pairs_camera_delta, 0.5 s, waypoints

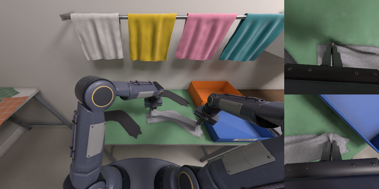R 370 184 615, 3 69 72, 72 49 -49, 3. L 68 107 692, -2 60 80, 99 -10 10, 3. Base. Head 0 45. Camera 622, 0 -71 -71

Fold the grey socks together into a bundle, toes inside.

R: position x=-4 y=+31 z=+13 rotation rx=+0.0 ry=+0.0 rz=-0.1 grip=-3 | L: position x=+3 y=+30 z=+12 rotation rx=+0.0 ry=+0.0 rz=+0.0 grip=-2 | base forward=+0 left=+0 turn_left=+0.0
